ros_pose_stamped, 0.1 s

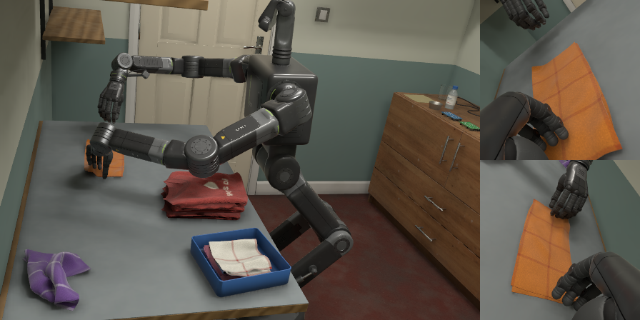R 547 -276 89, 3 8 -100, 31 95 9, 34, tips 15 22 124, 21 71 125, 4 71 125, -12 72 122, -27 74 109. L 582 44 20, 2 -17 -98, -11 98 -17, 35, tips 16 -21 125, 21 -70 125, 4 -71 125, -13 -71 122, -28 -73 110. Base. Camera 586 1616 784, -26 -88 -40, -96 23 13
right_pose: {position: {x: 0.5467, y: -0.2761, z: 0.0889}, orientation: {x: 0.159, y: 0.986, z: 0.043, w: 0.007}}
right_gripper: {position: 0.0340}
right_thumb: {thumb_x: 0.0149, thumb_y: 0.0222, thumb_z: 0.1240}
right_index: {index_x: 0.0210, index_y: 0.0710, index_z: 0.1255}
right_middle: {middle_x: 0.0039, middle_y: 0.0713, middle_z: 0.1252}
right_ring: {ring_x: -0.0123, ring_y: 0.0719, ring_z: 0.1218}
right_little: {little_x: -0.0274, little_y: 0.0741, little_z: 0.1090}
left_pose: {position: {x: 0.5821, y: 0.0438, z: 0.0200}, orientation: {x: -0.056, y: 0.995, z: -0.087, w: 0.004}}
left_gripper: {position: 0.0348}
left_thumb: {thumb_x: 0.0155, thumb_y: -0.0206, thumb_z: 0.1249}
left_index: {index_x: 0.0211, index_y: -0.0702, index_z: 0.1252}
left_middle: {middle_x: 0.0043, middle_y: -0.0707, middle_z: 0.1249}
left_ring: {ring_x: -0.0126, ring_y: -0.0708, ring_z: 0.1216}
left_little: {little_x: -0.0278, little_y: -0.0732, little_z: 0.1096}
base: {forward: 0.0000, left: 0.0000, turn_left: 0.000}

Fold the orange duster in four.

right_pose: {position: {x: 0.5471, y: -0.2764, z: 0.0886}, orientation: {x: 0.159, y: 0.986, z: 0.043, w: 0.007}}
right_gripper: {position: 0.0344}
right_thumb: {thumb_x: 0.0150, thumb_y: 0.0223, thumb_z: 0.1240}
right_index: {index_x: 0.0210, index_y: 0.0709, index_z: 0.1255}
right_middle: {middle_x: 0.0039, middle_y: 0.0718, middle_z: 0.1253}
right_ring: {ring_x: -0.0122, ring_y: 0.0718, ring_z: 0.1212}
right_little: {little_x: -0.0274, little_y: 0.0743, little_z: 0.1090}
left_pose: {position: {x: 0.5815, y: 0.0380, z: 0.0186}, orientation: {x: -0.055, y: 0.995, z: -0.088, w: 0.004}}
left_gripper: {position: 0.0320}
left_thumb: {thumb_x: 0.0152, thumb_y: -0.0234, thumb_z: 0.1246}
left_index: {index_x: 0.0211, index_y: -0.0701, index_z: 0.1252}
left_middle: {middle_x: 0.0043, middle_y: -0.0706, middle_z: 0.1249}
left_ring: {ring_x: -0.0126, ring_y: -0.0707, ring_z: 0.1217}
left_little: {little_x: -0.0277, little_y: -0.0731, little_z: 0.1096}
base: {forward: 0.0000, left: -0.0001, turn_left: 0.000}
